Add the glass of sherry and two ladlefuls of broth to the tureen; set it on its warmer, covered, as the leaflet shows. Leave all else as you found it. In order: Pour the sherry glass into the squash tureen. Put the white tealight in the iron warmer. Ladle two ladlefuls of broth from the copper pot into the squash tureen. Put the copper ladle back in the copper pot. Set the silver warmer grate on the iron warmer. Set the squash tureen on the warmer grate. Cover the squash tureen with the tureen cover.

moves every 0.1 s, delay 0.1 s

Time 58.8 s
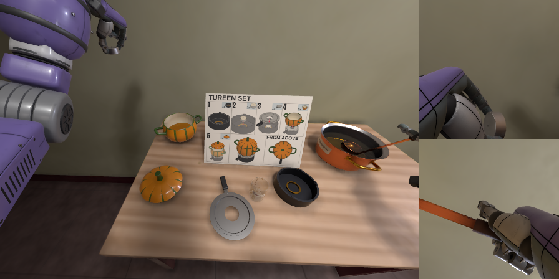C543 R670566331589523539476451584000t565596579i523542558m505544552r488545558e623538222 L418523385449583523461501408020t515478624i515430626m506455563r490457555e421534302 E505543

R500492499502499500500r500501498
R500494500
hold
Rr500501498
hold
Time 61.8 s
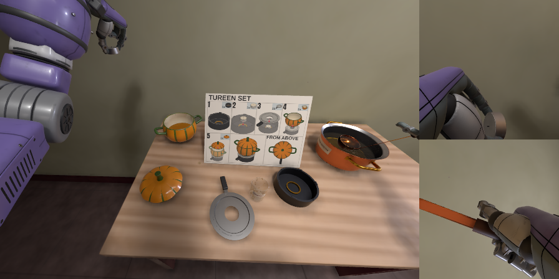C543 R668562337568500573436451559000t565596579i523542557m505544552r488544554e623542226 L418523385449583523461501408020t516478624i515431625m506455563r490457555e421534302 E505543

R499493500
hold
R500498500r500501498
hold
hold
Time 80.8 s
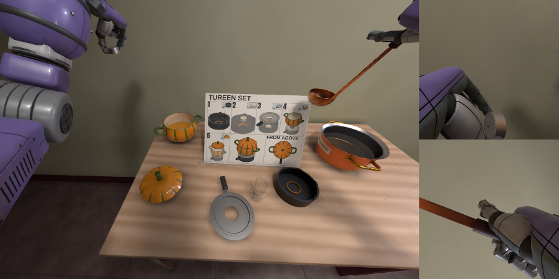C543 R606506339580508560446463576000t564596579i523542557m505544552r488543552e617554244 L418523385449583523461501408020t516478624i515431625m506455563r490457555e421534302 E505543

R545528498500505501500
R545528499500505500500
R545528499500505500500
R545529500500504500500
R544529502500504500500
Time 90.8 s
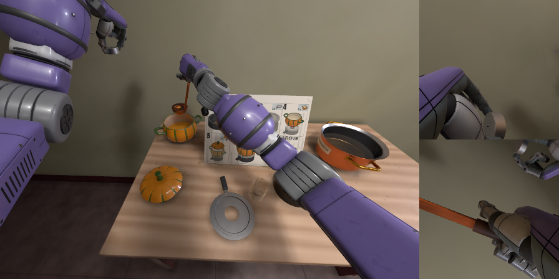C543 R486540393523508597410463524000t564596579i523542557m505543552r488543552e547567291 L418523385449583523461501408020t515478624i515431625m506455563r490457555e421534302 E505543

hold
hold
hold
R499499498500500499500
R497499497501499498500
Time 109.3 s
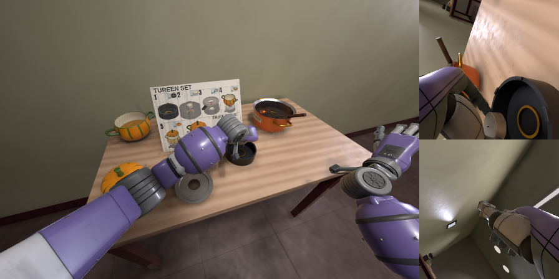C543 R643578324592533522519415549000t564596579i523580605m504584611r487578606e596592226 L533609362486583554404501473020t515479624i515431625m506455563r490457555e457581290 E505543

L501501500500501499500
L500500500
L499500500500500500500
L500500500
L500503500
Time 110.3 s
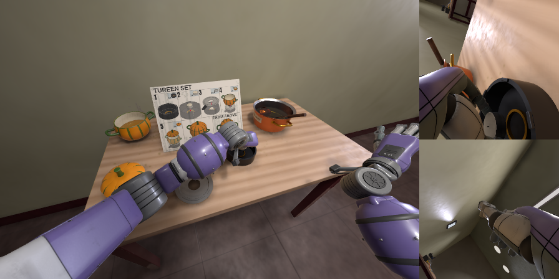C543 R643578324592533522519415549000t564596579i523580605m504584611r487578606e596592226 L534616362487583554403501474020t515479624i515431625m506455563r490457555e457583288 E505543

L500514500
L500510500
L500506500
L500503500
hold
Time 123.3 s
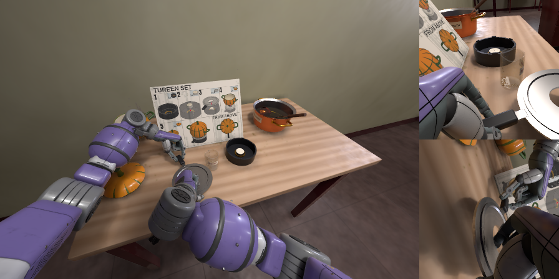C543 R487614310546585526449501586022t515521624i515573625m506544566r490542559e545600261 L464614347528587460417501445005t515466624i515438625m507455562r490457556e419580283 E505543

R505471506500487500500t499503500i501495500 L488472494500487499500
R505474507500488500500 L490474495500487500500
R504477506500489500500t499502500i501496500m500500501r500500501 L491477496500489500500
R504482504500492500500m500500502 L493483496500492500500
R502489503500495500500t499501500i500497500r500500502 L495489498500495500500
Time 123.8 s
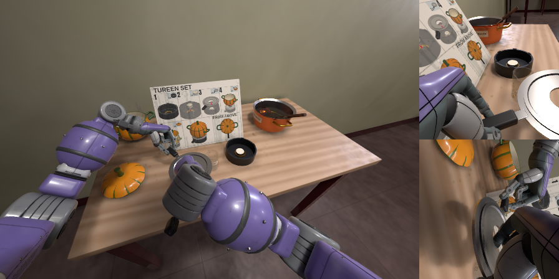C543 R489598314539585536430502571023t515521625i515574626m506544569r490541561e550595268 L458599344537587468432502426005t515466624i515438625m507455562r490457556e408581274 E505543

R501494502500497500500m500500502 L497493499500497499500t502467485i506532484
Ri500497499r500500502
Rt500501499m500500502 L500500500
hold
Rr500500501
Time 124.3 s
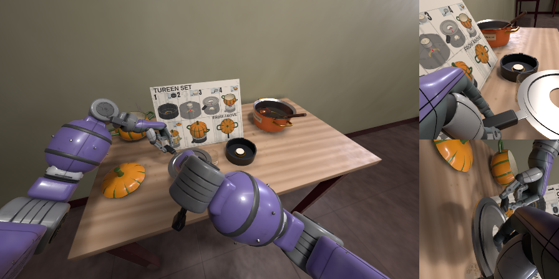C543 R489596315537585538427502568024t515520625i515574625m506544571r490541564e551594269 L457597343539587469435502424005t515466624i516438625m507455562r490457556e407581273 E505543

Rt499505499i500493499 B500499501
Rt500509499i501489499m500500497r500500497 B500497504
Rt499510498i501488498r500500497 B499494508
Rt499508499i501490499m500500497r500500497 B497491512
R501499499t499505499i501493499m500500497r500500497 B496487515
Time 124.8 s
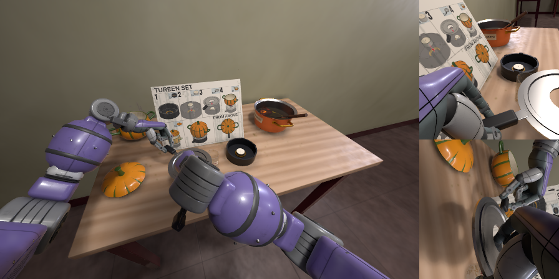C543 R489596314537585537427502569020t515523624i515572625m506544570r490541562e551594269 L457597343539587469435502424005t515466624i516438625m507455562r490457556e407581272 E505543

Rt499503500i501495499m500500497 B496484519
Rt498501500i500496499r500501498 B496481523
Ri500497500m500500501r500501501 B496479526
Rt499501500m500500502r500500502 B495475530
Ri500497500m500500503r500499503 B494473533
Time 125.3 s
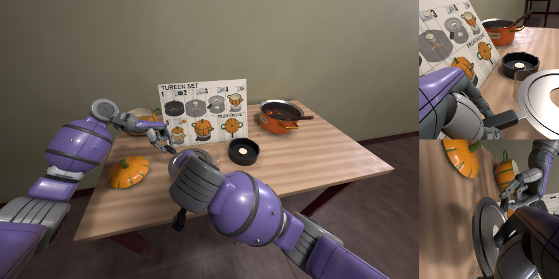C543 R489596314537585537427502569022t515521624i515574625m506544567r490542559e551594269 L457597343539587469435502424005t515466624i516438625m507455562r490457556e407581273 E505543

Rm500500503 B493471535
Rt500501500i500497500r500500502 B493469538
Rm500500502r500500502 B493467541
B493465543
Rt499500500 B493464544
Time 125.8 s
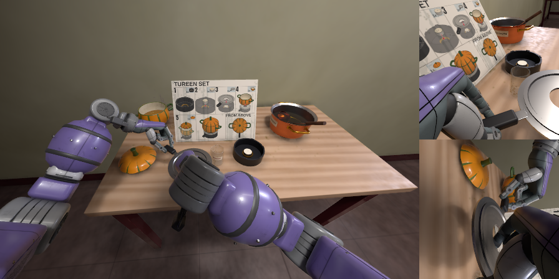C543 R490596314537585537427502569023t515521624i515575626m506544571r490541563e552594269 L457597343539587469435502424005t515466624i516438625m507455562r490457556e408581271 E505543

Rm500500501r500500501 B492463545
B492461548
Rt500501500m500500501 B492461548
Ri500497500r500500501 B492460548
B492461548
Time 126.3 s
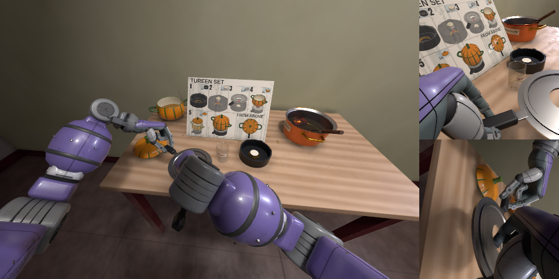C543 R489596315537585537427502569024t515520625i515575626m506544572r490541564e551594269 L457597344539587469435502424005t515466624i516438625m507455562r490457556e407581274 E505543

B492460548
Ri500497499m500500501 Lt504467485 B492460548
B492462547
B492464545
B492464544
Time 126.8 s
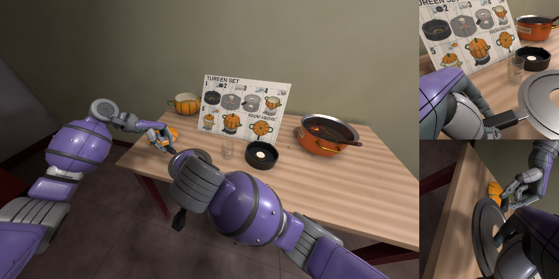C543 R489596315537585537427502569023t515520625i515574625m506543573r490541565e551594269 L457597344539587469435502424005t516466624i516438625m507455562r490457556e408581271 E505543

B493466541
B493468540
B493469538
B494472534
Rm500500499 B495474532
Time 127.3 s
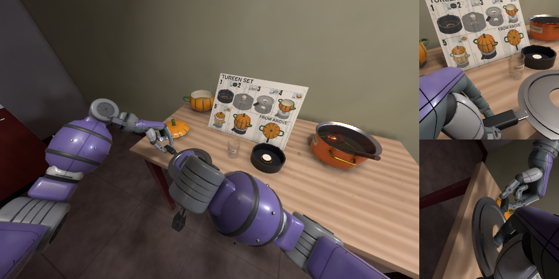C543 R489596315537585537427502569023t515520625i515574625m506543573r490541565e550594269 L457597343539587469435502424005t516466624i516438625m507455562r490457556e407581273 E505543

B495476529
B495480525
B496483521
B497485518
B497488514
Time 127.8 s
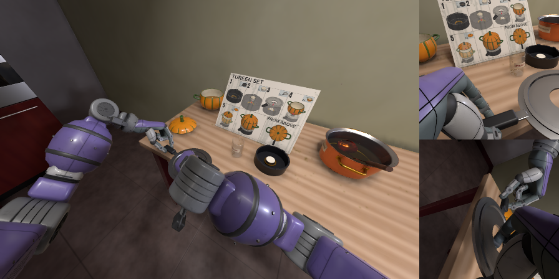C543 R489596315537585537427502569023t515520625i515574625m506543572r490541565e550594269 L457597344539587469435502424005t516466624i516438625m507455562r490457556e407581274 E505543

B498492510
B499495506
hold
hold
hold
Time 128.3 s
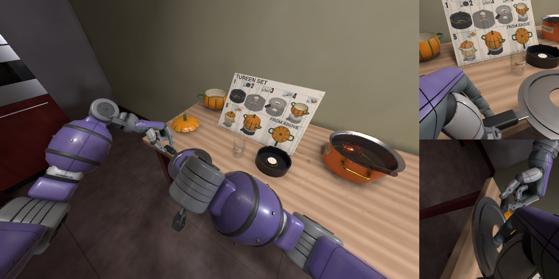C543 R489596314537585537427502569023t515520625i515574625m506543572r490541565e550594269 L457597343539587469435502424005t516466624i516438625m507455562r490457556e407581273 E505543

hold
R503499500500499500500 L502499499500499500500
R507499501500498500500 L505499499500498500500
R513499502500496500500 L508500498500496500500
R518499504500494500500 L512500497500495500500
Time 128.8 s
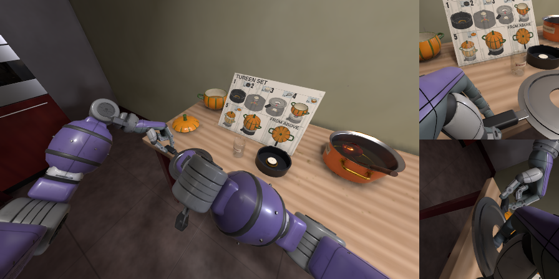C543 R491596315537585538426502567023t515520625i515574625m506543572r490541565e554594268 L459597343540587470437502422005t516466624i516438625m507455562r490457556e407582273 E505543

R525498505500493500500 L517499496501493499500
R531498506501491499500 L521498495501491499500
R534498508501489499500 L524499495500489500500
R536498509500489500500r500500499 L526499495500489500500
R537499509499489500500 L527499494500489499500
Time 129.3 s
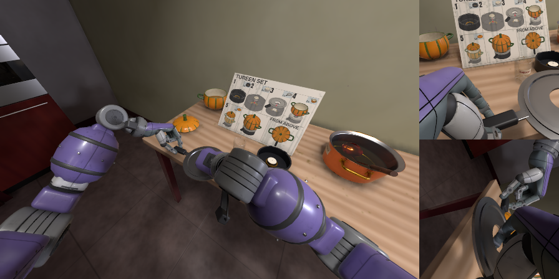C543 R505596318531584544417502555024t515520625i515574625m506543572r490541565e570592265 L468597341544587476449503414005t516466624i516438625m507455562r490457556e409586270 E505543

R537499509500489499500 L528499494500489499500
R537499510500489500500 L529500494500488499500
R537499511500489500500 L529499494500488500500
R537500511500488500500 L529500494500489500500
R536500512500488500500 L530501495500489499500
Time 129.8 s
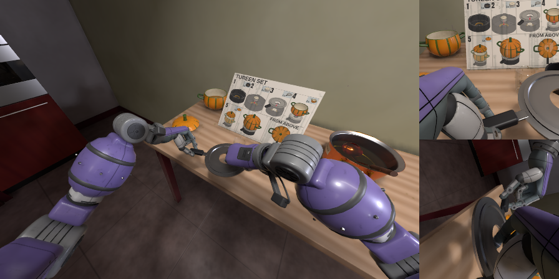C543 R524595324522584549407503537024t515520625i515574625m506543572r490541564e592584256 L484596339549586487469503405005t516466624i516438625m507455562r490457556e415592267 E505543

R535501512500489499500 L529502495500489499500
R534501512500489499500 L529502495500489500500
R535502513500489500500 L530502495500489500500
R534502513500489500500i501497500 L531503495500489500500
R533503513500488499500 L531504496500488500500
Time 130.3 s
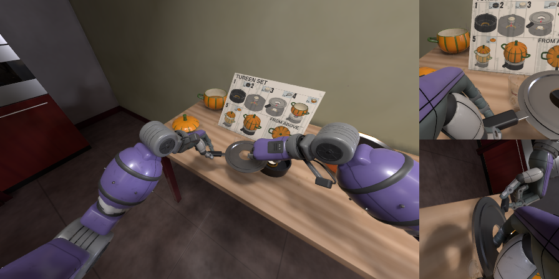C543 R543596331511584553401504516024t515520625i515574625m506543572r490541564e605574249 L500597336552586497490503401005t516466624i516438625m507455562r490457556e428598267 E505543

R531504514500488499500t499502500m500500499 L529505496500488500500
R530505514500489499500 L529506496500489499500e523503501
R529506514500489499500 L529507497500489499500e514497508
R528507515500488499500t499501499 L529507498500489500500e512494512
R527508516500488499500m500500501 L528509498500489500500e515494512
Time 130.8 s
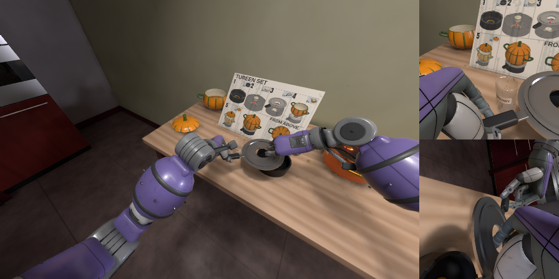C543 R560599339501584554400505494024t515520625i516574626m506543572r490541564e608569250 L517600335552585508511503401005t516466624i516438625m507455562r490457556e442600268 E505543

R525510516500489499500 L527511498501488500500e521498505
R524511516500489499500t499502500 L526512498501488499500e527501498
R521511515500490499500t499505499i500494499m500500499r500500499 L523511499500490499500
R517511514501491499500t499506499i500493499m500500497r500500498 L520511499500491500500
R513510512501492499500t498504499i500494499r500500497 L517511499500492500500
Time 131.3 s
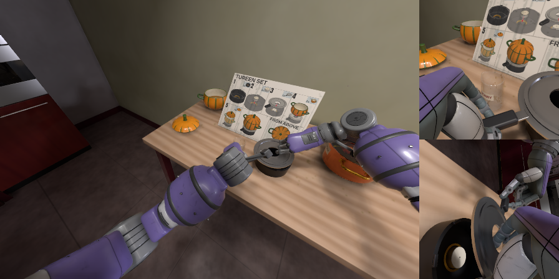C543 R573604347490584553404505473023t515521624i516574626m506543572r490541564e603569260 L531606335550584520532503405005t516466624i516438625m507455562r490457556e454599270 E505543

R510507509500494499500m500500497 L513508500500494500500e513498502
R507505506500496499500t499502500i501496500m500500499 L509506500500496500500e505496507
R504503504500497499500i500496500 L504503500500497500500e501496506
Le500497503
Ri500496499r500500501 L500500500
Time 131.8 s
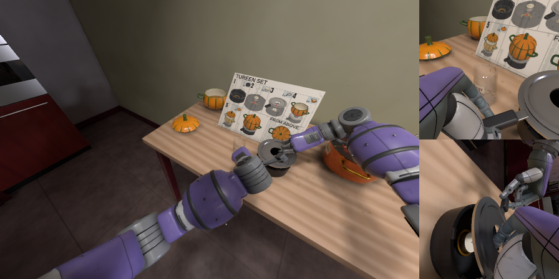C543 R577608352484584552407506463023t515521624i515574626m506543569r490541561e598566267 L538610335547584525542503409005t516466624i516438625m507455562r490457556e461598271 E505543

Rt499502500m500500501
Rt499501500i500497500m500500502r500500502
Rt500501500m500500502
R500501500m500500502 L500501500
R500502500r500500501 L500502500
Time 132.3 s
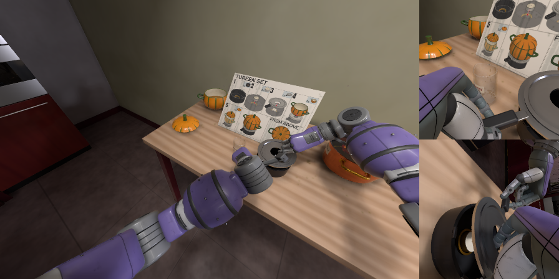C543 R578608352485584552407506463024t515520624i515575626m506543570r490541563e598566268 L538611335547585525542503409005t516466624i516438625m507455562r490457556e460598271 E505543

R500505500i501497500 L500505500
R500507500m500500501r500500501 L500507500
R500508500i500498499 L500508500
R501508500t499501500m500500501r500500501 L500508500
R501507500 L500506500
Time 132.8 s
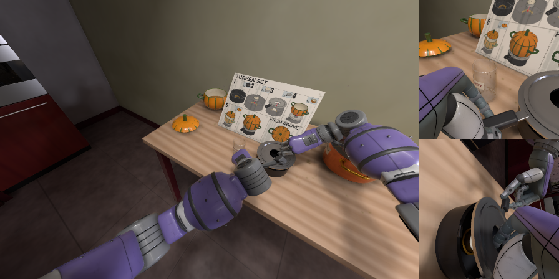C543 R578611352485584552407506463024t515520625i515574626m506543572r490541564e597567268 L538614335547585525542503409005t516466624i516438625m507455562r490457556e460598270 E505543

R500504500t499502500i500497500 L499505500
R500502500t499504499i501494499m500500499r500500499 L499503499
R500502500i500495499 L499502499
Rt500501500i500499500 L500503500
Rt500498500i500502500m500500501r500500501
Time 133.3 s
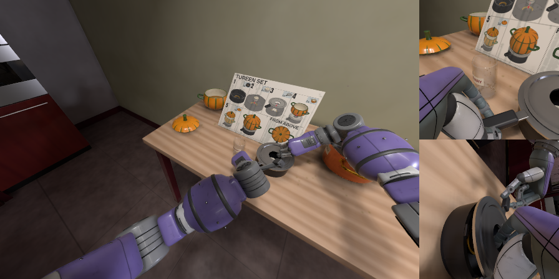C543 R578614352485584552407506463022t515521624i515574625m506543572r490541564e596568268 L538616335548584525542503409005t516466624i516438625m507455562r490457556e460599269 E505543

Rt500497500i500502500 L500503500
R500501500t500497500i500502500
Rt500496500i500503500 L500502500499500501500
Rt500493500i500506500 L500501500499500502500
Rt500489500i500511500m500500501r500500501 L501500501498500503500e502495508
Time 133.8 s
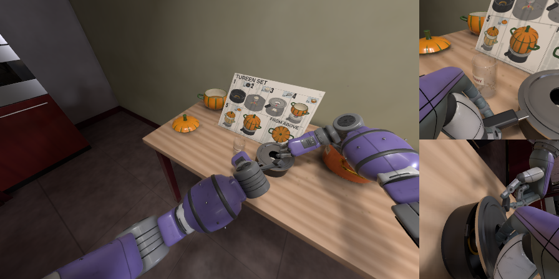C543 R578614352485584552407506463028t515518624i515577625m506543573r490541565e596568268 L538616335547585524542503409005t516466624i516438625m507455562r490457556e460599269 E505543

Rt500492500i500508500 L501499501498500504500e501493511
L500498501498500504500e501493511
Rm500500501 L501498500498500504500e502493510
R500498500 L501498500498500504500e502492510
R500496500 L501498500499500504500
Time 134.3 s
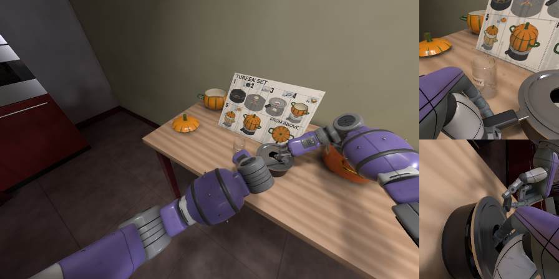C543 R578614352485584552407506463043t515507624i515587625m506543574r490541566e596568268 L538615335541588522542502409005t516466624i516438625m507455562r490457556e461595275 E505543

R500495500 L501499500499500503500e501492509
R500495500 L501499500499500502500e499492510
R500495501 L500499501499500502500
R500496500 Lt503468486i506533483
L500500500
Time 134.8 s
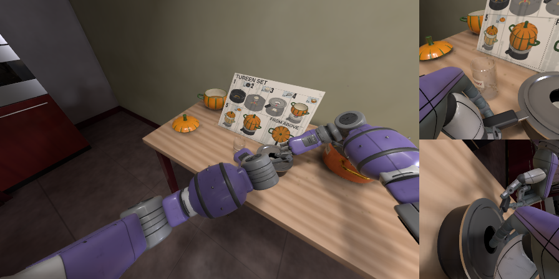C543 R578612352485584552407506463043t515507624i515587625m506543574r490541566e597567268 L538614335537591520542503409005t516466624i516438625m507455562r490457556e461592279 E505543

hold
L500500500
hold
Lt503475490i505525489
R500497500 Lt501491497i502509497
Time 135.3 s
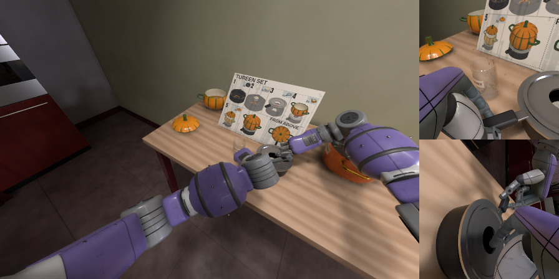C543 R578611352485584552407506463043t515507624i515587625m506543574r490541566e597567268 L538614335537591520542503409005t516467624i515438625m507455562r490457556e461592279 E505543

R500493501 Lt500501500i500499500
R500488501500502501500 Lt500501500i500499500
R500485501500504502500t500503500i500497500 Lt500502500i500499500
R499485502500507503500t500508500i500491500 L500497500t500502500i500499500
R498487503500511504500t500512500i500487500 L500493500t500507500i500495500m500500502r500501502
